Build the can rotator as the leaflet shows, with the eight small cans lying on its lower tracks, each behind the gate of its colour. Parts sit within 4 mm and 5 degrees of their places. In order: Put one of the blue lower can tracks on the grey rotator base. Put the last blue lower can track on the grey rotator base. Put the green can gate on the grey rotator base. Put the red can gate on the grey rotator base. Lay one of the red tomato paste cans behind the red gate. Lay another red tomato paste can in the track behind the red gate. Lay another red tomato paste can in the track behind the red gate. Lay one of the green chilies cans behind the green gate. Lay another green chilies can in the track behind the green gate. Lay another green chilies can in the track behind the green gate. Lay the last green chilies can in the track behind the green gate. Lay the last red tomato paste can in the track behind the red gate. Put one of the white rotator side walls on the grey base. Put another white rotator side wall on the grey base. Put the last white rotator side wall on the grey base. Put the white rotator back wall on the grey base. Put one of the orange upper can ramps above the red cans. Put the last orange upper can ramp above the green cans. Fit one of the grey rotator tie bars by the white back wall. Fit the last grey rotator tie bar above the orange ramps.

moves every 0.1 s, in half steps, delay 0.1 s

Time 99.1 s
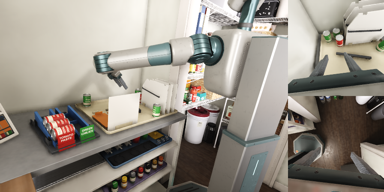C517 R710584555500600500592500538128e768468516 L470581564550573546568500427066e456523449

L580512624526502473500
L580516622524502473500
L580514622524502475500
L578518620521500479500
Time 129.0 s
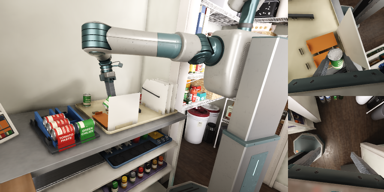C517 R710584555500600500592500538128e768468516 L460582473519597488549480415053e458496400

L383478397478478570500e520466456
L383488401482480568500e517474464
L391510410487484561500
L408534424491486553500
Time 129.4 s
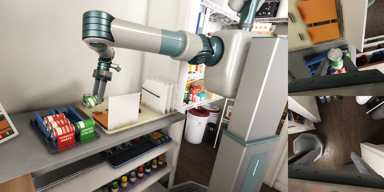C517 R710584555500600500592500538128e768468517 L438578454478594474567494426053e463489391

L431562444494490546500
L453578461494492540500
L473576480498494528500
L487562490499496518500
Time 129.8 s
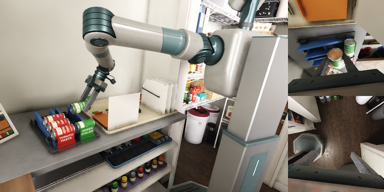C517 R710584555500600500592500538128e768468517 L426587445459585468571508430053e462490392

L497538495
L502516498499500504500
hold
hold
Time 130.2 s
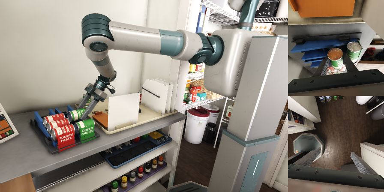C517 R709584555500600500592500538128e768468517 L424595444453582467571513431053e460493395

hold
hold
L500498498500500502500
hold
L501504496
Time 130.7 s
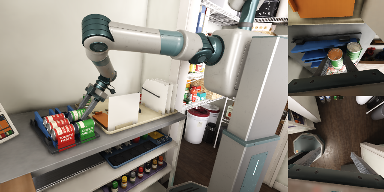C517 R710584555500600500592500538128e768468517 L424595444452582467571514431053e460494395

L501512496
L501520496
L500524498500500502500
L500522498
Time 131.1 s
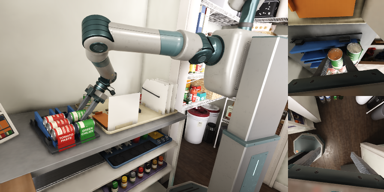C517 R710584555500600500592500538128e768468517 L424598444452581467571514431053e460495396

L500516498
L500508498
hold
hold
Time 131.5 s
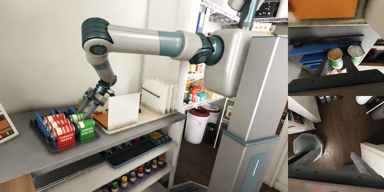C517 R710584555500600500592500538128e768468517 L424601444452581467571514431053e460496397

L502502498500500500510
L502502498500500500508
hold
hold
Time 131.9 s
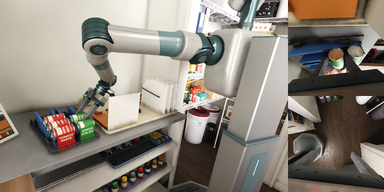C517 R710584555500600500592500538128e768468517 L424601444452581467571514431061e460496397

L500496498
L500484498
L500468498500500500500
L502448500
L502430502500500498500
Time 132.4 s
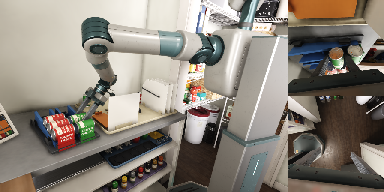C517 R710584555500600500592500538128e768468517 L424599444452581467571514431061e460495396

L508412513503500494500
L518402529503502490505
L531402555506504485500
L543412581509506479500
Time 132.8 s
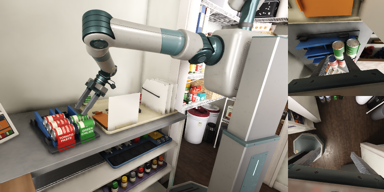C517 R710584555500600500592500538128e768468517 L426584447454583468571513431066e462490392

L553424600510506475500
L559438613512506473500
L562448620512506471500
L563458624514506470500
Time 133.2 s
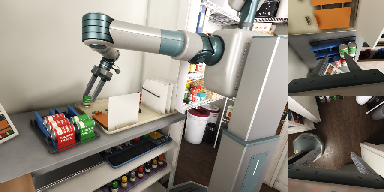C517 R710584555500600500592500538128e768468517 L433572461464590474570507429066e460493396

L565464626515508468500
L567470629517510466500
L567476630517510466500
L566480632519510464500
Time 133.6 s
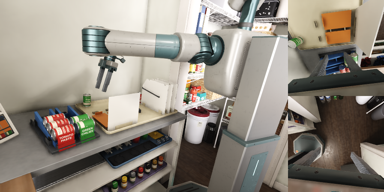C517 R710584555500600500592500538128e768468517 L444566482480597483568501426066e456501409

L566486634521510465500
L564490634521510465500
L564492634523510465500
L564488634523510465500e497530591
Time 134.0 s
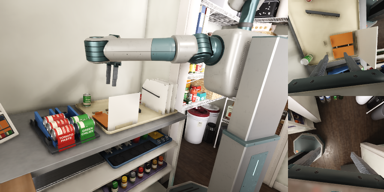C517 R710584555500600500592500538128e768468517 L455564505500600494563495422066e453509425

L568482633523510467500e501528591
L571472629525510467500
L575460626525508467500
L576452620525508469500
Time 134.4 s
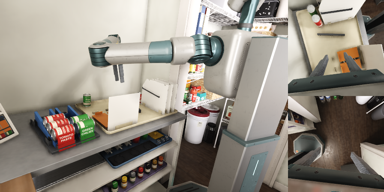C517 R710584555500600500592500538128e768468516 L466561528520598506557493418066e453514441

L577444616525508469500
L577440612524508471500
L580440610522506473500
L581442612522506475500
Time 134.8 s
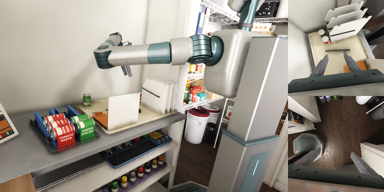C517 R710584555500600500592500538128e768468516 L481551550540590519551495414066e456518459

L583448613521506477500
L583458613519506478500
L583476613517504480500
L581496612514504484500
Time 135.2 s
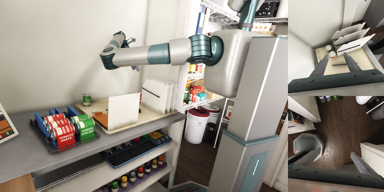C517 R710584555500600500592500538128e768468516 L493544567552582526548497412066e460519470

L576530604512502490500
L568560592
L555592572
L543612556
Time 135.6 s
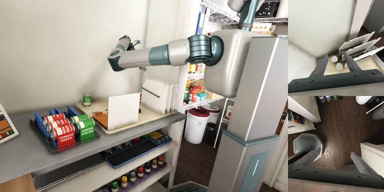C517 R710584555500600500592500538128e768468516 L506547586558576530546500411066e467523485

L529626538
L520630527
L512624516
L507610509
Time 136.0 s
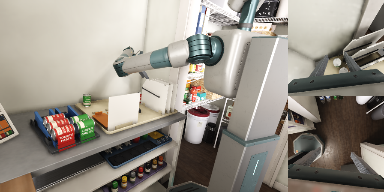C517 R710584555500600500592500538128e768468516 L512567594558576530546500411066e473533490

L504592503
L500574498
L498544498
hold
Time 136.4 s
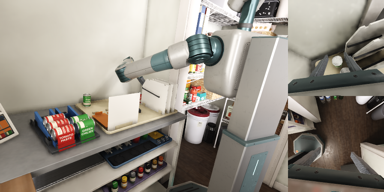C517 R710584555500600500592500538128e768468516 L513584596558576530546500411066e477540490

hold
hold
hold
L502510498497500504500
L506522499495500507500
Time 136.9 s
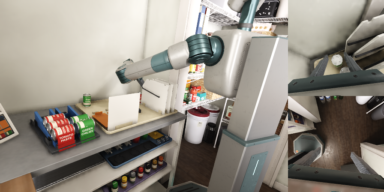C517 R710584555500600500592500538128e768468516 L513587596558576530546500411066e477541490

L508536499495500507500
L506544499497500506500
L502552498
L499556496500500502500
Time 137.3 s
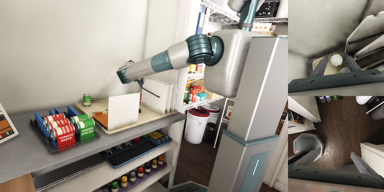C517 R710584555500600500592500538128e768468516 L515593596555579528546500411066e479543492

L499550496
L498538498
L500520498
hold
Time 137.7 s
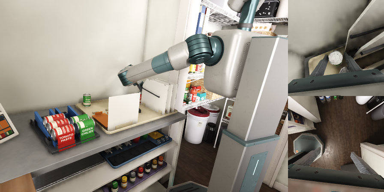C517 R710584555500600500592500538128e768468516 L514601596555579528546500411066e481545492

hold
L498500498500500500460
L498500498500500500460
L498498498500500500460
